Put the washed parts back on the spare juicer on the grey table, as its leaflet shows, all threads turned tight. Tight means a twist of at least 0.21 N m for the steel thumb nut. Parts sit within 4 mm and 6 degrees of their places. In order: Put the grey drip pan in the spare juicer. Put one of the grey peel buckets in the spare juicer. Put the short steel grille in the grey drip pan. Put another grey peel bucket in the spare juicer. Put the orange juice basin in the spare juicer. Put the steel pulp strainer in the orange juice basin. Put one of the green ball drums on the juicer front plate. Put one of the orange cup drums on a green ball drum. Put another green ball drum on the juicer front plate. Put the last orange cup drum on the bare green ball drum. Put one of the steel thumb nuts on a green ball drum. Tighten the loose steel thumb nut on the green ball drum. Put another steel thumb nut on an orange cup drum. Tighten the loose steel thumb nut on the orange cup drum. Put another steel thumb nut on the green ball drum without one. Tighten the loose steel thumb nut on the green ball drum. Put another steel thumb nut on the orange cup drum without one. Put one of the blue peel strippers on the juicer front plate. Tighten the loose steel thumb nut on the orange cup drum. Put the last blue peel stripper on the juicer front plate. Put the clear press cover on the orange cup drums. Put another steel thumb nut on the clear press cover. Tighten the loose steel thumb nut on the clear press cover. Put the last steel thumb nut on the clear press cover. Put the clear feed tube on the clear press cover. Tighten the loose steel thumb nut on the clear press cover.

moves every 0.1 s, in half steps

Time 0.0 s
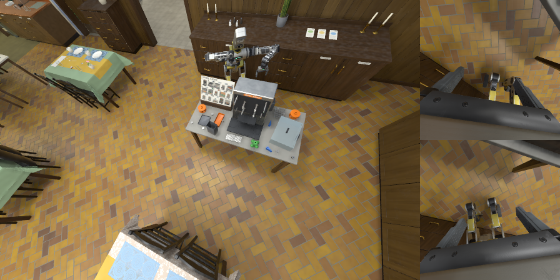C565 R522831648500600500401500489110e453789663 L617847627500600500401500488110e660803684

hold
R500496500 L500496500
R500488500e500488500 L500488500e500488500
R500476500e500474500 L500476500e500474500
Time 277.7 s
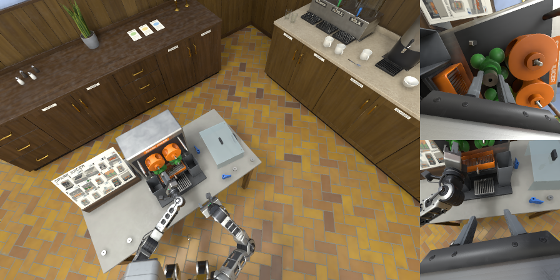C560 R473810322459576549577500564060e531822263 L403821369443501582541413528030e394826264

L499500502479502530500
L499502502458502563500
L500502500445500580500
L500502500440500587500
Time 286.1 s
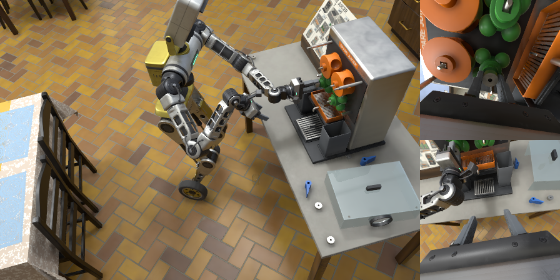C554 R524808503561577521533500406060e448820470 L593818553597500525497599512031e503818602

L500502498611500528500
L500502498611500528500
L500502498611500528500
L500502498611500528500
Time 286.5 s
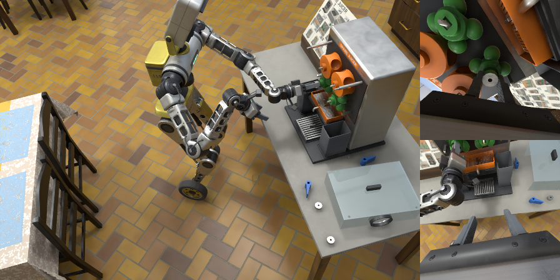C554 R524808503561577521533500406060e448820470 L593818553597499525480554581031e506815603

L500502498613500528500
L500502498613500528500
L500502498611500528500
L500504498611500528500
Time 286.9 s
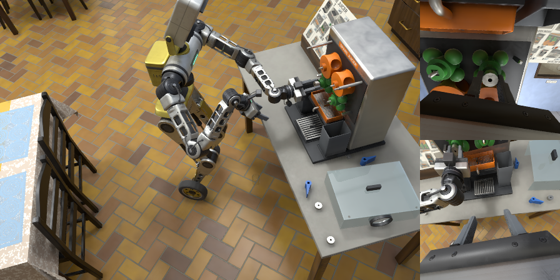C554 R524808503561577521533500406060e448820470 L593818553597499524477470593031e508812604

L500504500601500525500
L500504500584500521500
L500504500556500515500
L500502500525500506500
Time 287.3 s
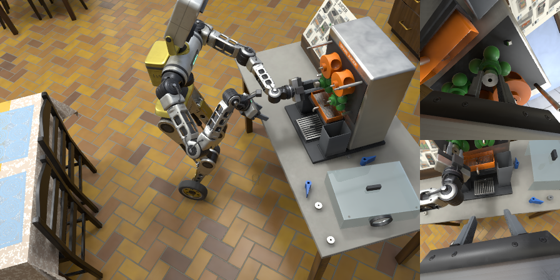C554 R524808503561577521533500406060e448820470 L593818552597499523486419557031e509809604

hold
hold
L500502500498500500512
hold
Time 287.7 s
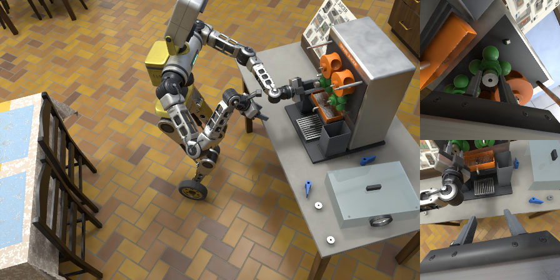C554 R524808503561577521533500406060e448820470 L593818552597499523486417555043e509809605

L500500500494500499500
L500498500463500491500
L500498500426500482500
L500498500404500476500e496508496
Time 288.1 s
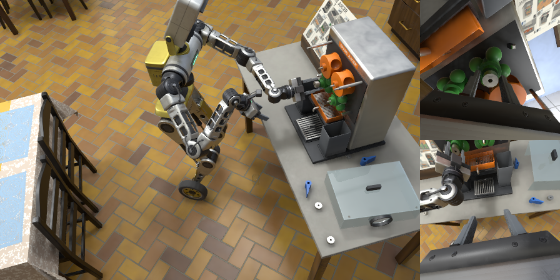C554 R524808503561577521533500406060e448820470 L593818553597500523482437576043e509811604

L498500500395498473500
L498500502391498472500
L500500502389500472500
L502500502389500472500
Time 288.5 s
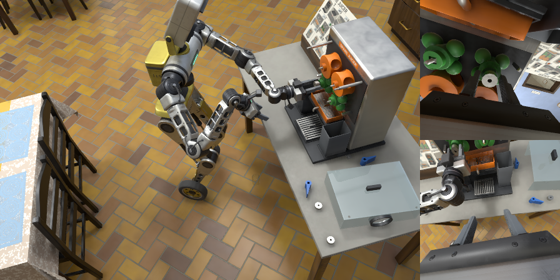C554 R524808503561577521533500406060e448820470 L593818553597499525476517596043e507814603

L500500500389500472500
L498500500389500472500
L498502500389500472500
L500502502391500472500
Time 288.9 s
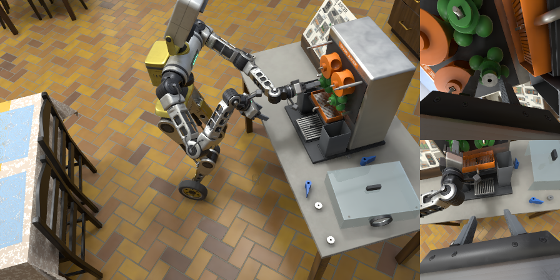C554 R524808503561577521533500406060e448820470 L593818553597499525488586549043e504817602

L500502502391500473500
L500500500389500474500
L500500498389500472500
L500502498389500472500
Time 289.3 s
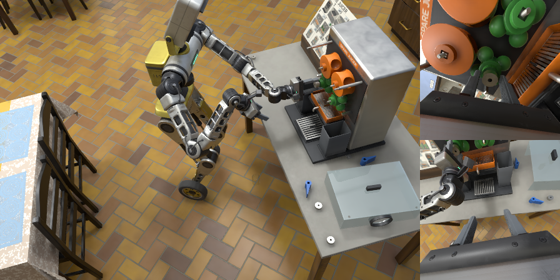C554 R524808503561577521533500406060e448820470 L593818553597500525508594468043e502819601

L500502500389500472500
L500502500389500474500e496506498
L500500498389500474500
L500498498391500472500
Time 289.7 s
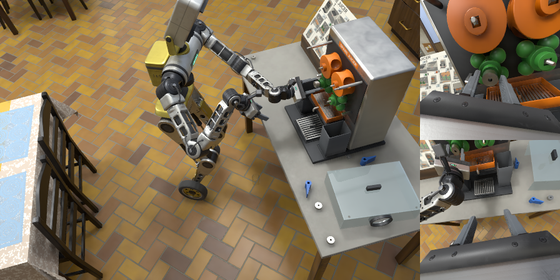C554 R524808503561577521533500406060e448820470 L593819553597501525523536409043e501821600

L500500498391500472500
L500500500389500472500
L500500500389500472500
L500500498389500472500
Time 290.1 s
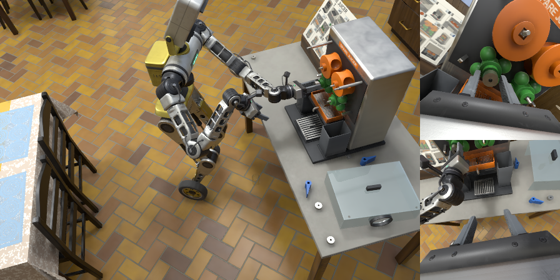C554 R524808503561577521533500406060e448820470 L593819553597501524521452415043e498823598

L500500498393500473500
L502500500408500478500
L500498500428500482460
L500498500461500489460
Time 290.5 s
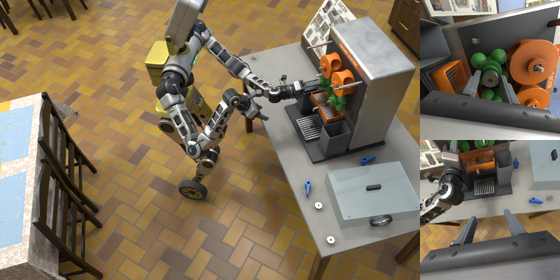C554 R524808503561577521533500406060e448820470 L593818553597500524509406466031e497824597

L500502500488500497469
hold
L500502500506500501500
L500502500539500509500
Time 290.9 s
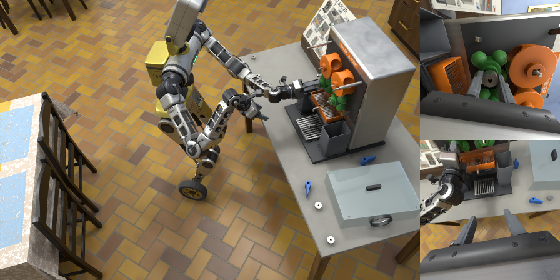C554 R524808503561577521533500406060e448820470 L593818553597500524508405470031e497824597

L500502500574500518500
L500502500594500524500
L500502500607500527500e513494511
L500502500611500528500
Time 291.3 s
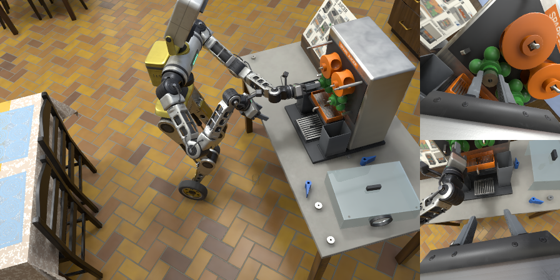C554 R524808503561577521533500406060e448820470 L593818553597501524521446418031e498823598

L500502500611500528500
L500502500611500528500
L500502500611500528500
L500502500611500528500
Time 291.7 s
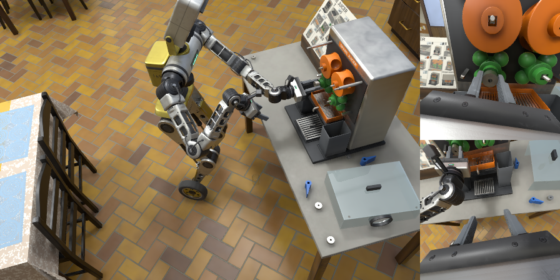C554 R524808503561577521533500406060e448820470 L593819553597501525523530407031e500821600

L500502500611500528500
L500502500611500528500
L500502500611500528500
L500502500611500528500
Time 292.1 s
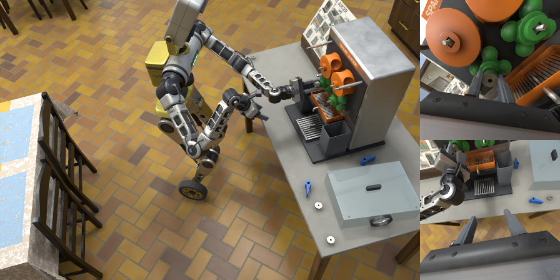C554 R524808503561577521533500406060e448820470 L593818553597500525510592463031e502820601

L500502500611498528500e511482507
L500502500611498528500
L500502500611500528500
L500502500611500528500
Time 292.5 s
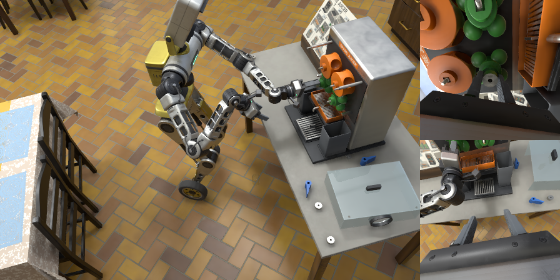C554 R524808503561577521533500406060e448820470 L593818553597499525489589544031e505817602

L500502500611500528500
L500502500611500528500
L500502500611498528500
L500502500611498528500
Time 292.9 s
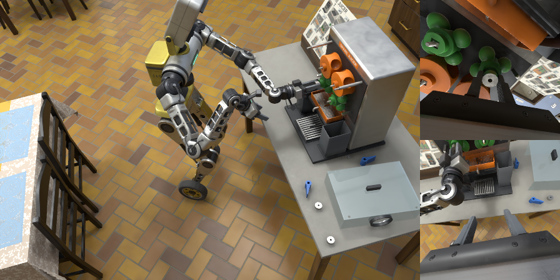C554 R524808503561577521533500406060e448820470 L593818553597499524477523595031e507814603

L500502500611500528500
L500502500611500528500
L500502500607500527500
L500502500592498524500
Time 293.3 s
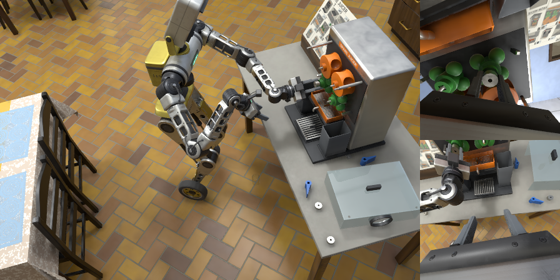C554 R524808503561577521533500406060e448820470 L593818553597499523480441578031e509811604

L500502500572498518500
L500502500539500511500
L500502500512500503500
hold
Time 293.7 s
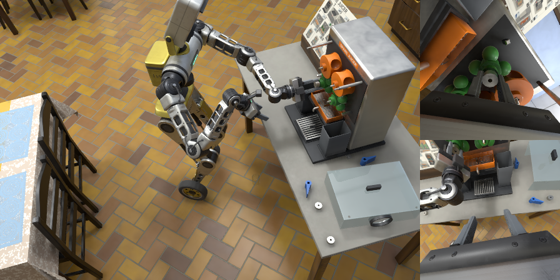C554 R524808503561577521533500406060e448820470 L593818553597499523486417554031e509809604

hold
L500502500500500500511
hold
hold
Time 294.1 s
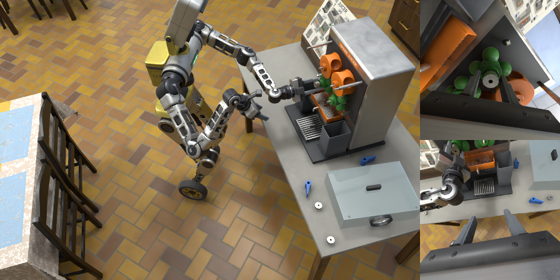C554 R524808503561577521533500406060e448820470 L594819553597500523487416553042e509810605

hold
L500498500477500494500
L500498500442500485500
L498500500414500480500
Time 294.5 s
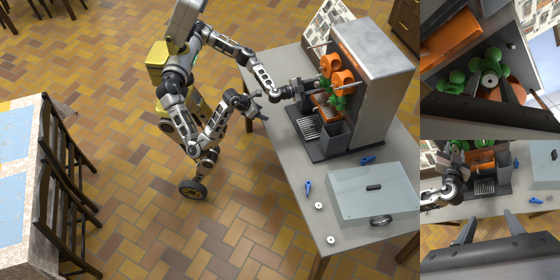C554 R524808503561577521533500406060e448820470 L593818553597499524481436575042e509810604

L498500500399500475500
L500498500393500471500e493510495
L500500500389500472500
L500500502389500472500
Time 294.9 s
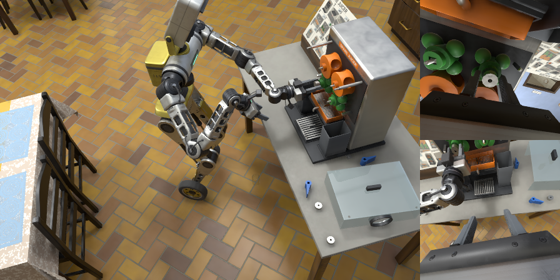C554 R524808503561577521533500406060e448820470 L593818553597499524476516596042e507813604

L500500502389500474500
L500500502389500474500
L500500500389500472500
L498502500391500472500
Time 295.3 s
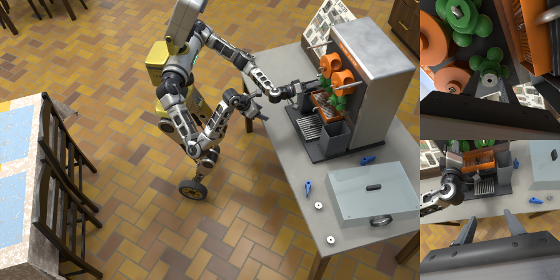C554 R524808503561577521533500406060e448820470 L593818553597499525488586550042e505817602

L500502500391500472500
L500502500389500474500
L500500500389500474500
L500502500389500472500
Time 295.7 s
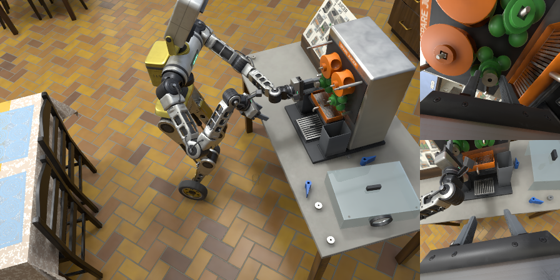C554 R524808503561577521533500406060e448820470 L593819553597500525508595469042e502819601

L500502500389500472500
L500502500389500474500e496504496
L500500498389500474500
L500498498389500472500
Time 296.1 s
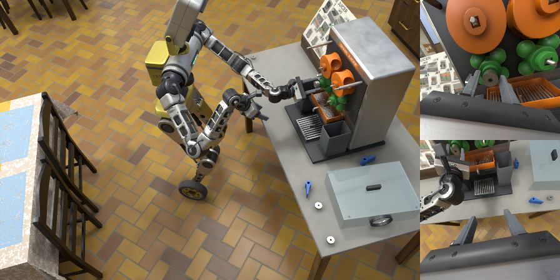C554 R524808503561577521533500406060e448820470 L593819553597501525522537410042e501821600

L500500498389500472500
L500500500391500472500
L500500500391500472500
L500500498389500474500
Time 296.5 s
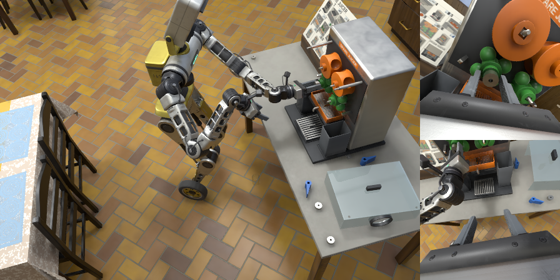C554 R524808503561577521533500406060e448820470 L593819553597501524521453414042e499823599

L500500498389500474500
L500498498399500475500
L500498500418500479500
L500500500444500485460
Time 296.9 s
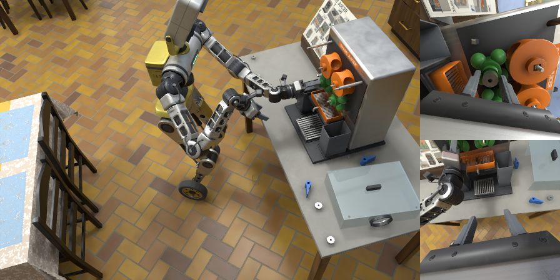C554 R524808503561577521533500406060e448820470 L593818553597500523509407465042e497824597

L500500500475500492460
L500502500494500499464
L500502500
L500502500521500506500
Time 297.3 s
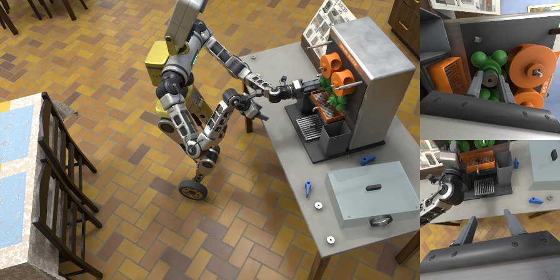C554 R524808503561577521533500406060e448820470 L593818553597500523508405469031e497824597

L500502500558500515500
L500502500586500522500
L500502500601500525500e513494509
L500502502609500527500
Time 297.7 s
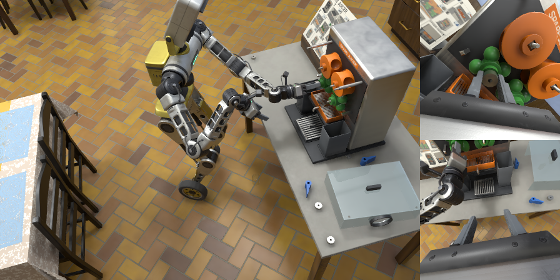C554 R524808503561577521533500406060e448820470 L593818553597500524520447418031e498823598

L500502502611500528500
L500502502611500528500
L500502502611500528500
L500502502611498528500
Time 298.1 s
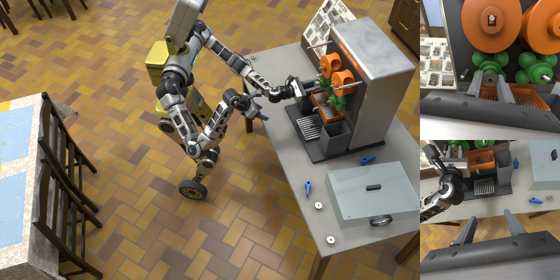C554 R524808503561577521533500406060e448820470 L593818553597501524523531408031e500822600

L500502502611498528500
L500502502611498528500
L500502502611498528500
L500502502611498528500
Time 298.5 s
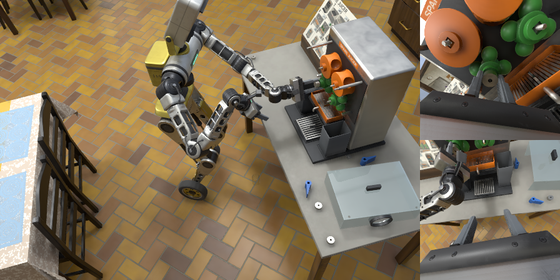C554 R524808503561577521533500406060e448820470 L593818553597500525509593463031e502820601

L500502502611498528500e513484507
L500502502611498526500
L500502502611500526500
L500502502611500528500
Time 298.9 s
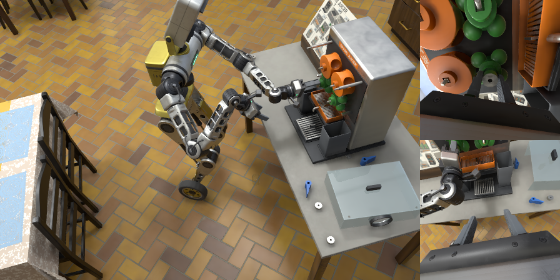C554 R524808503561577521533500406060e448820470 L593818553597500525489589545031e504817602

L500502500611500528500
L500502500611500528500
L500502500611500528500
L500502500611500526500
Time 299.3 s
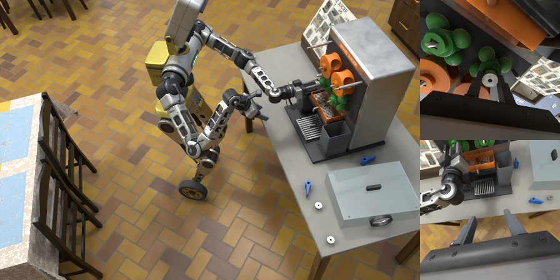C554 R524808503561577521533500406060e448820470 L594818553597499524477522595031e506815603

L500502500611500526500
L500502500611500528500
L500502500611500528500
L500502500601500525500
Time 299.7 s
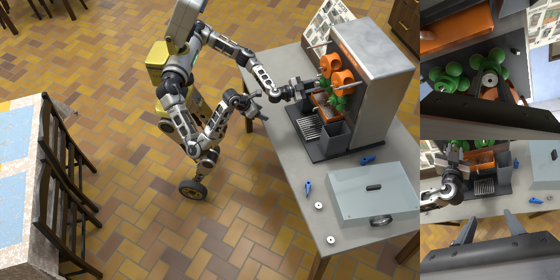C554 R524808503561577521533500406060e448820470 L594818553597499523481441578031e508811604

L500502500582500521500
L500502500555500513500
L500502500525500506500
hold
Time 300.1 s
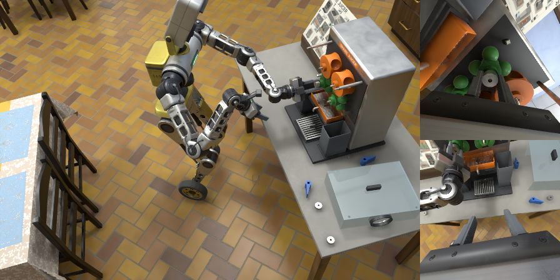C554 R524808503561577521533500406060e448820470 L594818553597499523487417554031e509810605

hold
L500502500500498500511
hold
hold
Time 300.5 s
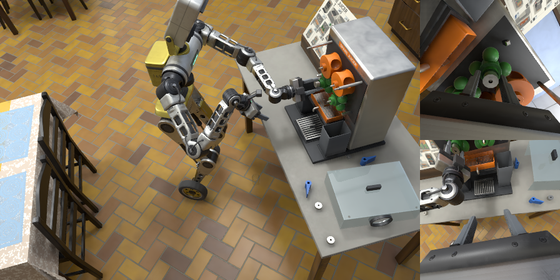C554 R524808503561577521533500406060e448820470 L594819553597500524486416553042e509810604

hold
L500498500492502499500
L500498500461502489500
L500500502428500480500
